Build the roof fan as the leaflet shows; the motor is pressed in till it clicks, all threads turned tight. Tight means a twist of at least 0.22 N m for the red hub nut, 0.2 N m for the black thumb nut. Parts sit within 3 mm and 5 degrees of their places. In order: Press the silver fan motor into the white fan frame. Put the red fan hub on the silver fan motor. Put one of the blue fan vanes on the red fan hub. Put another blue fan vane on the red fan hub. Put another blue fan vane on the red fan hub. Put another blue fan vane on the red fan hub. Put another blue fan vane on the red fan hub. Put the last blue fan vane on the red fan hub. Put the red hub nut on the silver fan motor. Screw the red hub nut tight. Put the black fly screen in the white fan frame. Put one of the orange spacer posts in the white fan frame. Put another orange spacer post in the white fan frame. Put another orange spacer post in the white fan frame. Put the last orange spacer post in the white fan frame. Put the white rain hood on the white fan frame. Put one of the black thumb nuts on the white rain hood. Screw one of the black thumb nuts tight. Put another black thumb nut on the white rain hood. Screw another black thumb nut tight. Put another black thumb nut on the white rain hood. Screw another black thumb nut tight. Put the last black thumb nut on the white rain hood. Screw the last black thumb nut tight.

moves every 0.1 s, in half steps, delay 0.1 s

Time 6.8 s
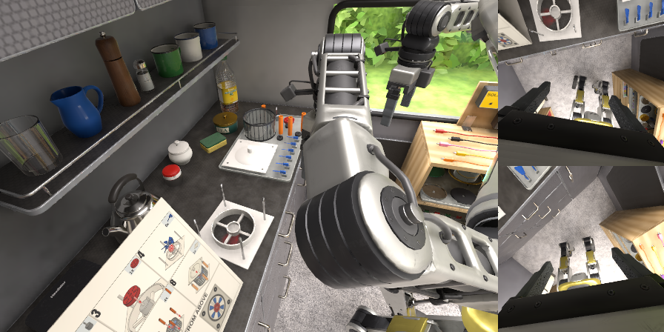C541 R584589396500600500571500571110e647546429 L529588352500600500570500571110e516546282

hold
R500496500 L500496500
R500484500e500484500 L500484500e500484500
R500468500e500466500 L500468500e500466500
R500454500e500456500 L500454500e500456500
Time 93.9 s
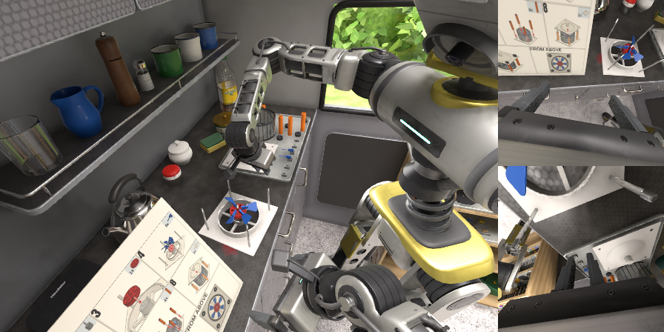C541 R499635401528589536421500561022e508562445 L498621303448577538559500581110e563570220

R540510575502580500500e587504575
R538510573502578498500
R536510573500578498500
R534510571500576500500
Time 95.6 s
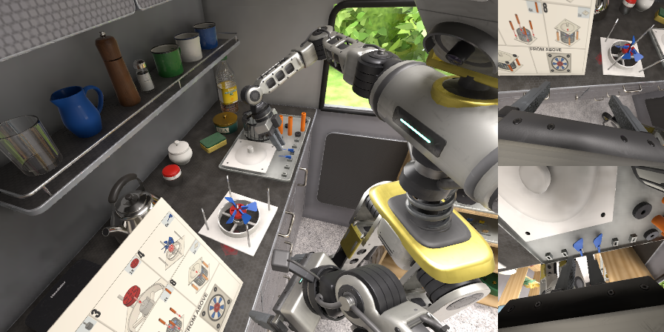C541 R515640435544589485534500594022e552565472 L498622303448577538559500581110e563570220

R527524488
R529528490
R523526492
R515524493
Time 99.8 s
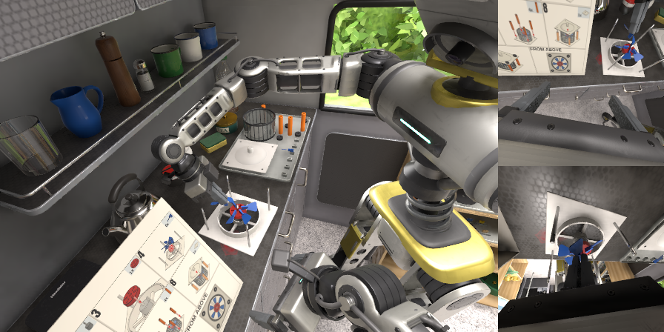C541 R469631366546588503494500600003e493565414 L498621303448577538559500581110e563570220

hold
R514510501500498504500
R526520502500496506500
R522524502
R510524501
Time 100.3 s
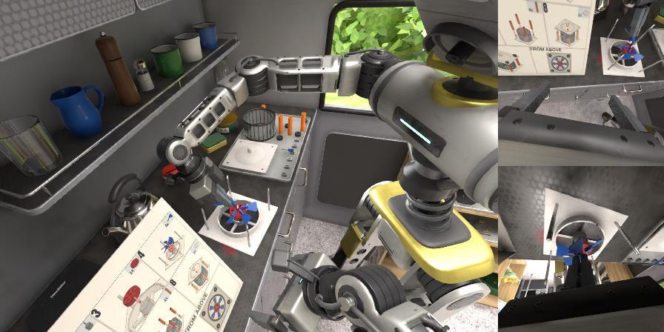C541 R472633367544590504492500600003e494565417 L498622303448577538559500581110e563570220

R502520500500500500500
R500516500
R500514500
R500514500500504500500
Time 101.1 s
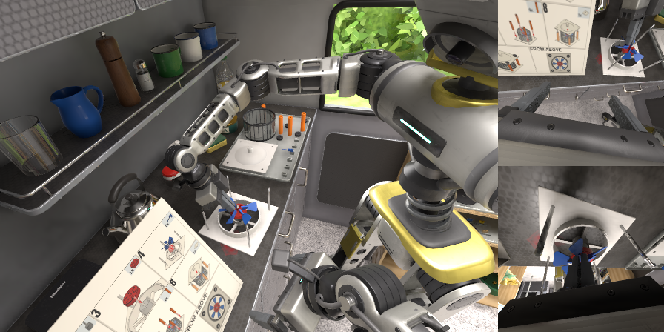C541 R473640367544590503494500600003e494568417 L498621303448577538559500581110e563570220

hold
R500500500
hold
R498492500
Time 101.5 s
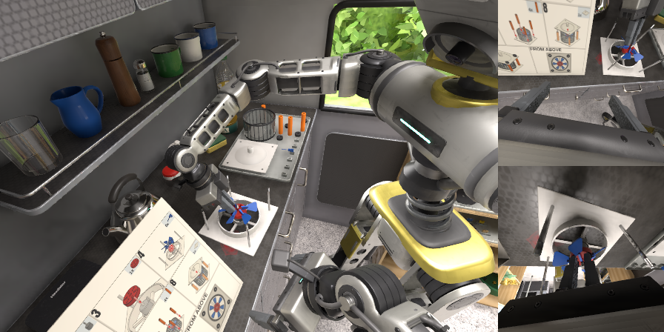C541 R473640367544590503494500600013e494568417 L498622303448577538559500581110e563570220

R496474500
R501464508500502500509
R514466525500504500500
R525476540500506500500e516476553
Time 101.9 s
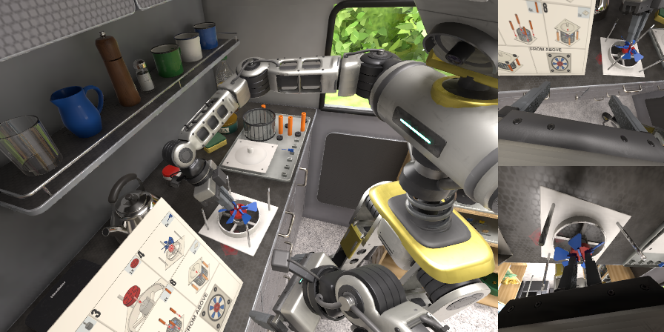C541 R473635368544590503494500600022e495566418 L498622303448577538559500581110e563570220

R528488546500506500500
R533500553500508498500
R540506569500510498500
R549508580500512498500
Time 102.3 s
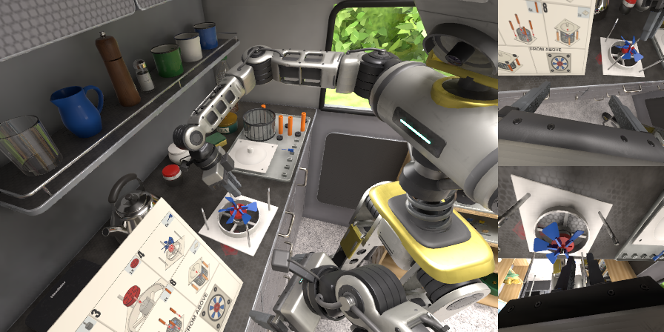C541 R479632377544590501499500600022e499563431 L498622303448577538559500581110e563570220

R553508584500512500500
R553510586500512500500
R551510586500514498500
R551510586500514498500e572498566
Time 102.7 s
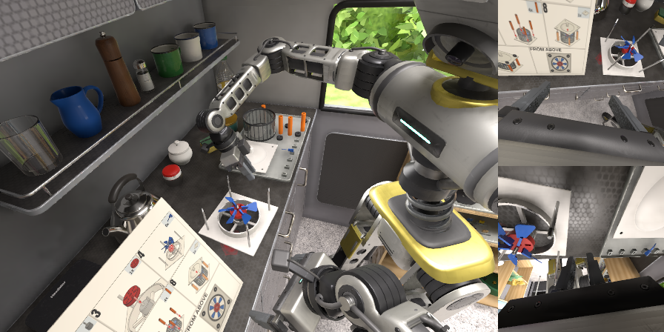C541 R490634396544590496508500600022e512563449 L498621303448577538559500581110e563570220

R553508584500512498500
R553508584500512498500
R551510586500512498500
R551510586502512498500
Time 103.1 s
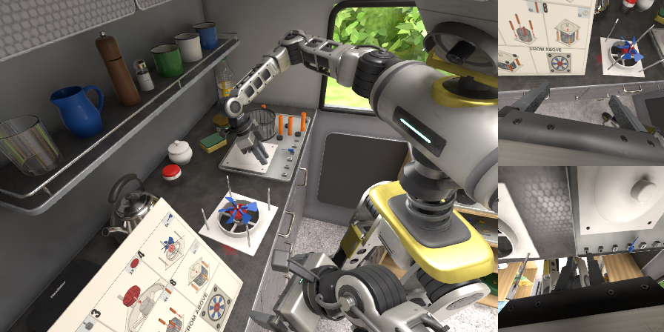C541 R501636415544589491519501598022e529563463 L498622303448577538559500581110e563570220

R553510586502514498500
R551508582500512498500
R547508576500510498500
R537506563500510500500
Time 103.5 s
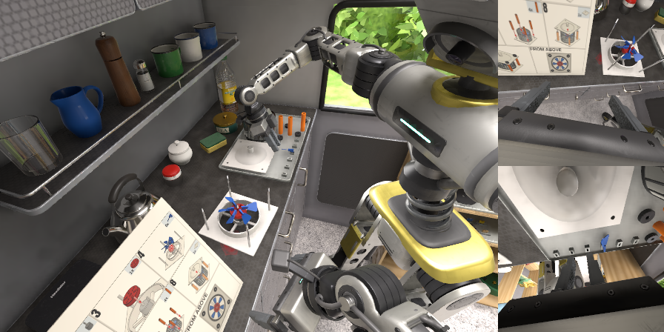C541 R512638433544589487528500596022e549565471 L498622303448577538559500581110e563570220

R526506546500508500500
R516504527
R505506512
R500506502502500500500
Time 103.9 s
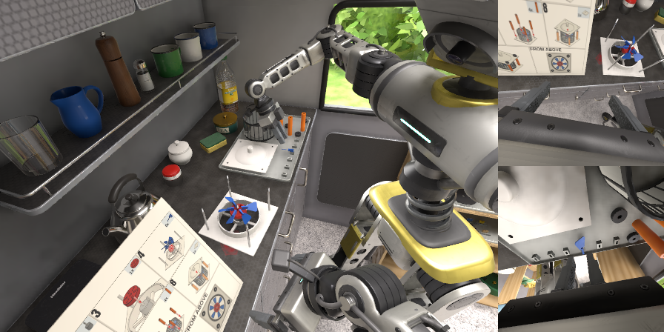C541 R518639444543589484533501594022e559564473 L498621303448577538559500581110e563570220

hold
R500502498
hold
hold
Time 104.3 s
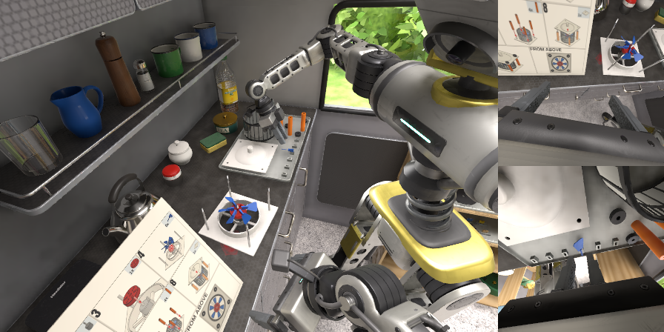C541 R519640444543589485534500594022e558564473 L498621303448577538559500581110e563570220

hold
R514512495500500500494
R527524488
R529528488
R523526492
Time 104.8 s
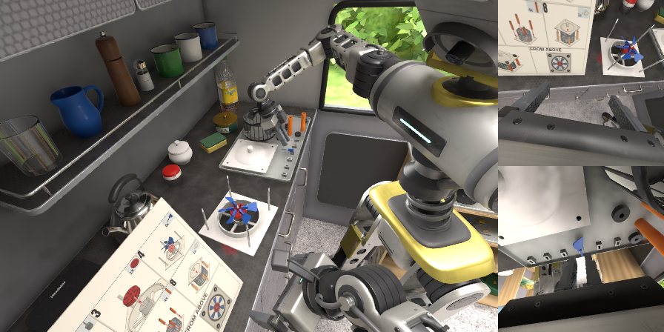C541 R521643443544589485533500594016e559564473 L498622303448577538559500581110e563570220

R518524495e506506498
R512520495
R504512498
hold
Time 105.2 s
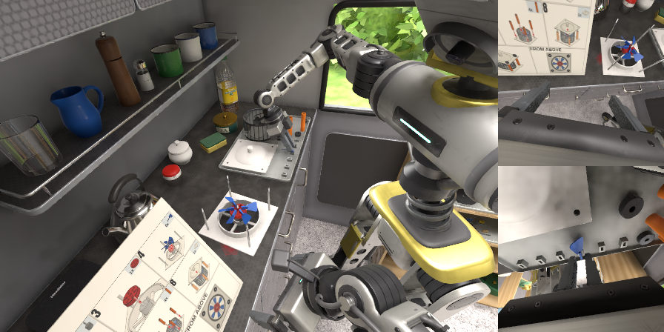C541 R525648442544589485534500594016e561565473 L498622303448577538559500581110e563570220

hold
R500500500500500500484
hold
hold
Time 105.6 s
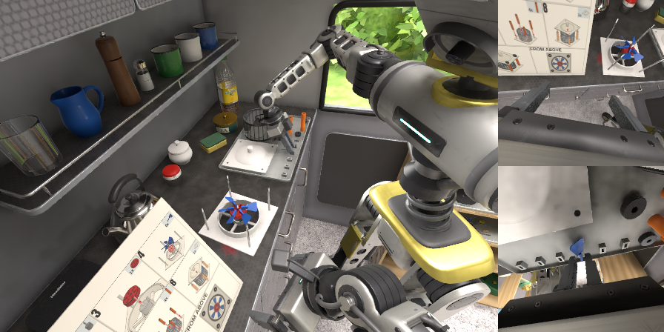C541 R525649442543589485533500594011e560565473 L498621303448577538559500581110e563570220

hold
hold
hold
hold
Re496494502
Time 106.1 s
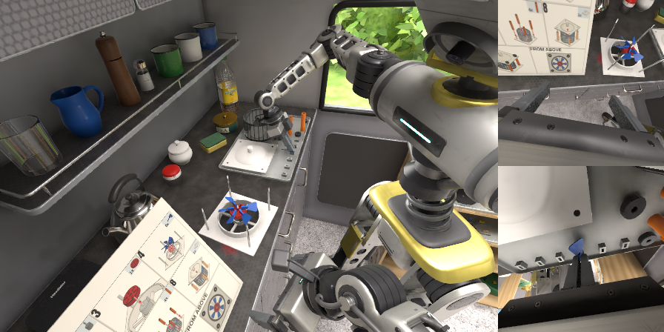C541 R525649442544589485533500594003e560565473 L498621303448577538559500581110e563570220

Re492486499 Le500502500
hold
Re490486499 Le500502500
hold
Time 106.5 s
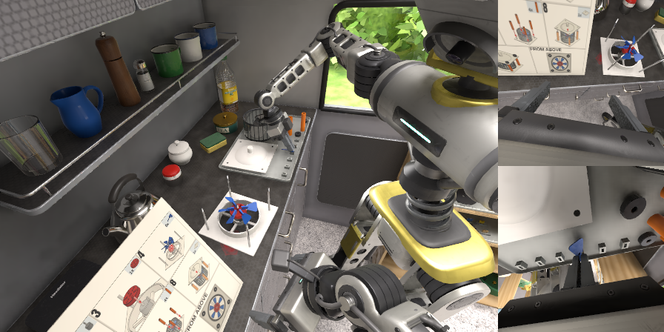C541 R525649442543589485534500594003e559563473 L498622303448577538559500581110e563570220

Re490486499 Le500502500
hold
Re492488499 Le500502500
hold
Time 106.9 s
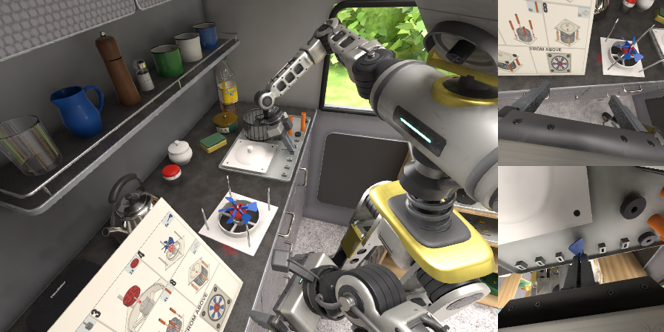C541 R525649442544589485534500594003e557560473 L498622303448577538559500581110e563571220

Re492488497
hold
Re490486497 Le500498498
hold
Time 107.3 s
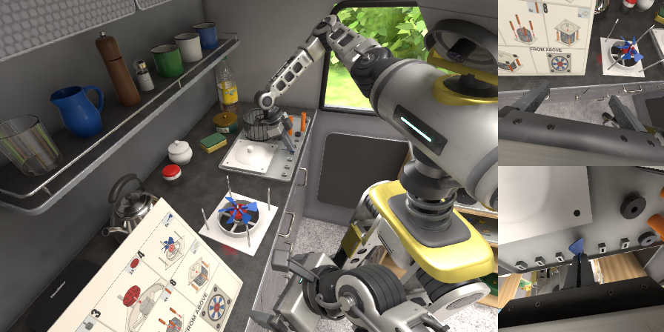C541 R525649442543589485534500594003e556558472 L498622303448577538559500581110e563570220

Re490486497
hold
Re490486497
hold
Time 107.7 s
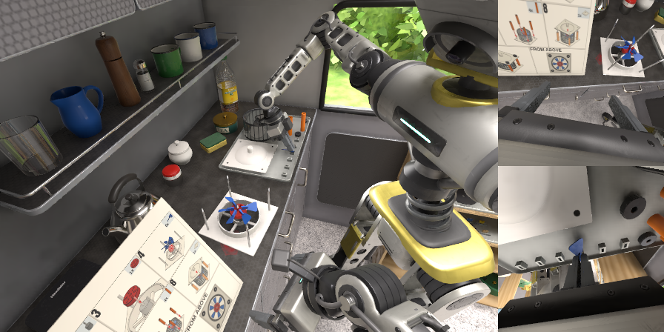C541 R525649442543589485533500594003e554556472 L498621303448577538559500581110e563570220

Re490484497
Re486482495
Re481482494
hold
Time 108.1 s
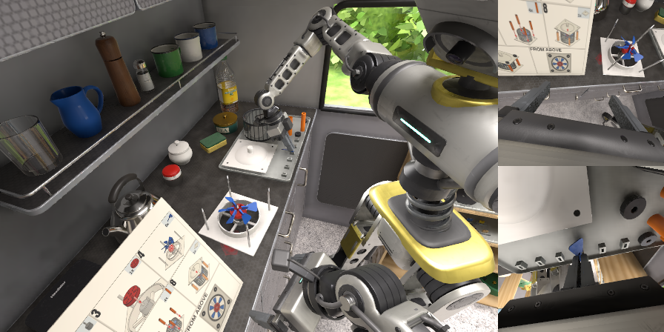C541 R525649442543589485533500594003e551552471 L498621303448577538559500581110e563570220

R502488498e494480495
R502474498e500470494
R502462500e505464494
R500456498498502498500e507466493
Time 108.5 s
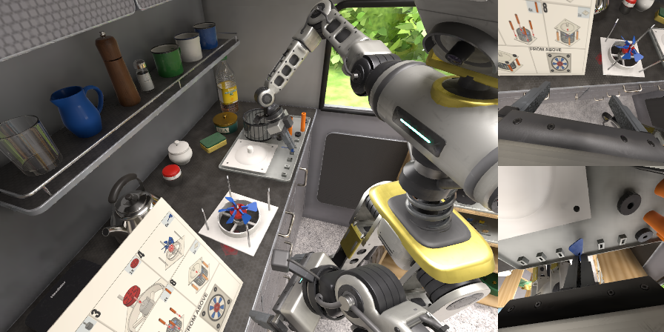C541 R525645441543589485533500594003e550547470 L498621303448577538559500581110e563570220

R489468485500512498500
R477484466500526500500
R463490441500540500500
R451490422500554500500
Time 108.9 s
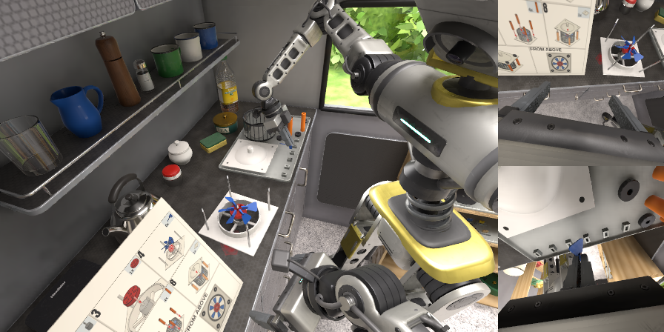C541 R522639436541589479546500589003e551544469 L498622303448577538559500581110e563570220

R442490410500562500500
R438488407500566500500
R438486405498568500500
R436486407498568502500
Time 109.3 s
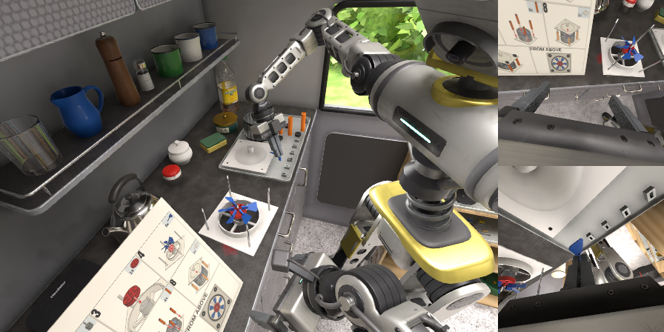C541 R510636416528589463581499559003e549553470 L498622303448577538559500581110e563570220

R434486407500568502500
R434488407500568500500
R434488409500568500500
R436488411500568500500
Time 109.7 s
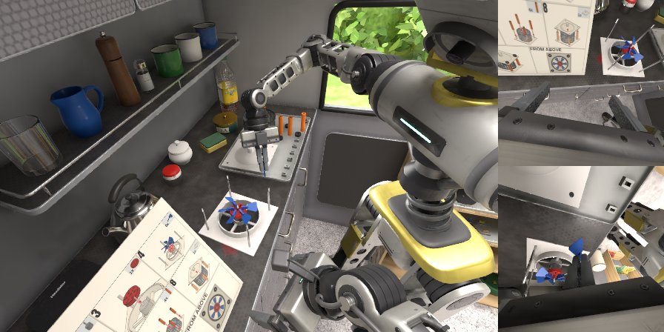C541 R496634396506589454599500512003e546570470 L498621303448577538559500581110e563570220

R439486417500566500500
R444488424500560500500
R455490444500546500500
R470492458500530502500e475576444
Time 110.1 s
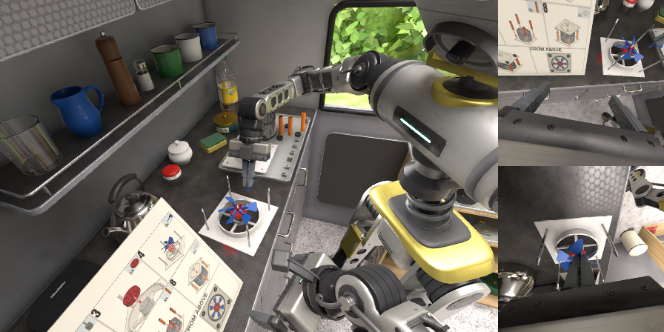C541 R484631378485589456595500467003e536591461 L498621303448577538559500581110e563570220

R482498475500520500500e500602432
R493506493e512576449
R498508502500504500500e510532479
R500506502e506510496
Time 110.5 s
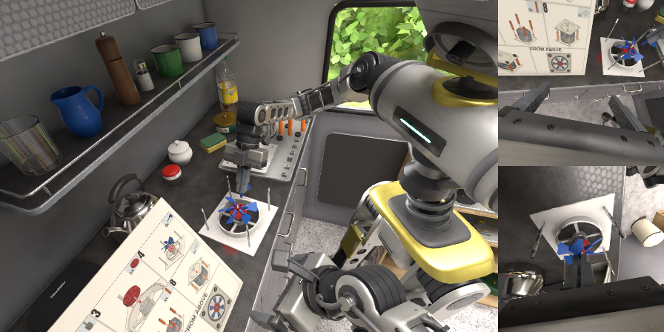C541 R480631374480589458590500456003e534608448 L498622303448577538559500581110e563570220

hold
hold
R495510488502498498500
R490520479504498498500
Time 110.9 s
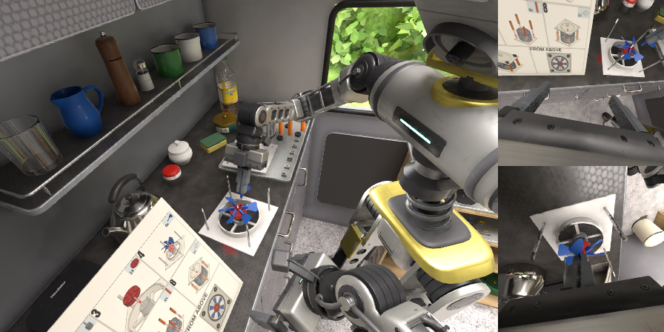C541 R480631374479589459590500456003e535609448 L498621303448577538559500581110e563570220

R491526483504500498500
R495524492502500500500
R498518500
R500514500500500500500
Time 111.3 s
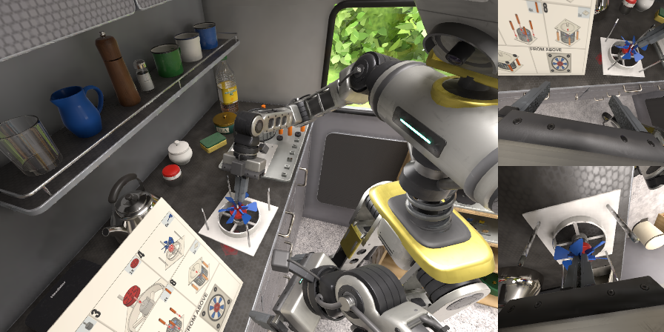C541 R479637371481590460590500456003e533612444 L498621303448577538559500581110e563570220

R500514500
R502514500500502500500
R502510500
hold
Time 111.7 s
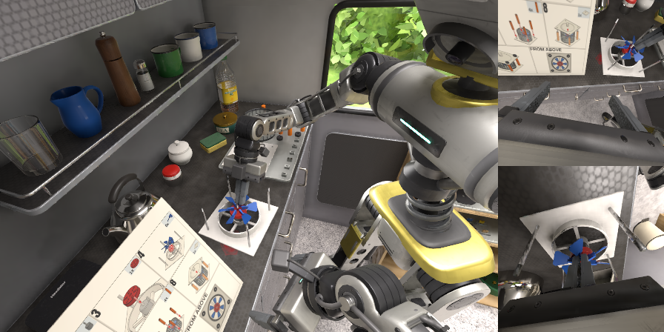C541 R479639371480590461590500455003e534613444 L498622303448577538559500581110e563570220

hold
R500502500500500498510
hold
hold
